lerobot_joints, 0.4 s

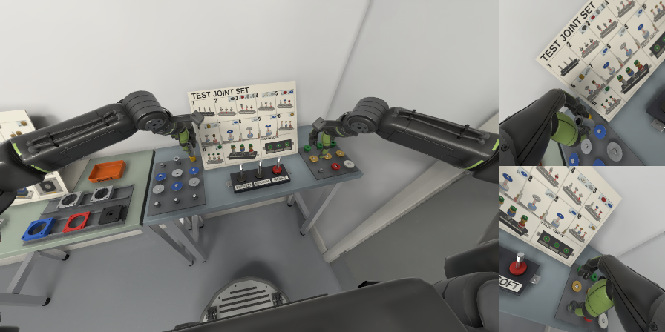R joints 88 73 -88 113 62 -64 49, 496 -333 927, 0 0 -100, 100 -4 0, 50, tips 15 14 124, 24 79 125, 6 80 125, -10 40 66, -22 39 59. L joints 89 38 -84 100 60 -72 54, 558 112 951, 1 0 -100, -98 20 -1, 15, tips 15 -30 124, 24 -58 125, 6 -63 125, -10 -42 56, -22 -41 51. Torso joints 365. Base. Head -10 48. Camera 100 -15 1332, 66 -12 -75, -17 -98 0
{"right_j1.pos": 88.3, "right_j2.pos": 72.7, "right_j3.pos": -88.0, "right_j4.pos": 113.2, "right_j5.pos": 62.4, "right_j6.pos": -64.5, "right_j7.pos": 49.0, "right_grip.pos": 53, "right_thumb_x.pos": 14.9, "right_thumb_y.pos": 14.0, "right_thumb_z.pos": 124.4, "right_index_x.pos": 23.7, "right_index_y.pos": 78.9, "right_index_z.pos": 125.3, "right_middle_x.pos": 6.3, "right_middle_y.pos": 79.8, "right_middle_z.pos": 125.3, "right_ring_x.pos": -9.7, "right_ring_y.pos": 40.3, "right_ring_z.pos": 65.6, "right_little_x.pos": -21.5, "right_little_y.pos": 39.2, "right_little_z.pos": 59.3, "left_j1.pos": 88.6, "left_j2.pos": 37.7, "left_j3.pos": -83.8, "left_j4.pos": 100.5, "left_j5.pos": 59.9, "left_j6.pos": -72.3, "left_j7.pos": 54.4, "left_grip.pos": 16, "left_thumb_x.pos": 14.6, "left_thumb_y.pos": -30.3, "left_thumb_z.pos": 124.1, "left_index_x.pos": 23.8, "left_index_y.pos": -58.4, "left_index_z.pos": 125.5, "left_middle_x.pos": 6.0, "left_middle_y.pos": -63.1, "left_middle_z.pos": 125.1, "left_ring_x.pos": -10.0, "left_ring_y.pos": -41.8, "left_ring_z.pos": 56.3, "left_little_x.pos": -21.7, "left_little_y.pos": -40.9, "left_little_z.pos": 51.3, "t1.pos": 365.4, "forward.pos": 0.0, "left.pos": 0.0, "turn_left.pos": 0.0, "pan.pos": -10.0, "tilt.pos": 48.1}

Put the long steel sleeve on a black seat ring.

{"right_j1.pos": 87.2, "right_j2.pos": 79.8, "right_j3.pos": -88.5, "right_j4.pos": 106.0, "right_j5.pos": 62.6, "right_j6.pos": -62.2, "right_j7.pos": 47.6, "right_grip.pos": 52, "right_thumb_x.pos": 14.9, "right_thumb_y.pos": 13.6, "right_thumb_z.pos": 124.5, "right_index_x.pos": 23.7, "right_index_y.pos": 79.7, "right_index_z.pos": 125.3, "right_middle_x.pos": 6.3, "right_middle_y.pos": 80.4, "right_middle_z.pos": 125.5, "right_ring_x.pos": -9.7, "right_ring_y.pos": 40.3, "right_ring_z.pos": 65.7, "right_little_x.pos": -21.3, "right_little_y.pos": 39.2, "right_little_z.pos": 59.0, "left_j1.pos": 90.0, "left_j2.pos": 28.6, "left_j3.pos": -83.8, "left_j4.pos": 102.2, "left_j5.pos": 63.1, "left_j6.pos": -71.1, "left_j7.pos": 51.1, "left_grip.pos": 1, "left_thumb_x.pos": 16.6, "left_thumb_y.pos": -42.6, "left_thumb_z.pos": 120.8, "left_index_x.pos": 22.4, "left_index_y.pos": -51.1, "left_index_z.pos": 123.5, "left_middle_x.pos": 5.9, "left_middle_y.pos": -57.9, "left_middle_z.pos": 123.1, "left_ring_x.pos": -10.2, "left_ring_y.pos": -41.9, "left_ring_z.pos": 56.2, "left_little_x.pos": -21.4, "left_little_y.pos": -41.3, "left_little_z.pos": 50.8, "t1.pos": 365.7, "forward.pos": -0.1, "left.pos": 0.0, "turn_left.pos": 0.0, "pan.pos": -10.0, "tilt.pos": 48.1}
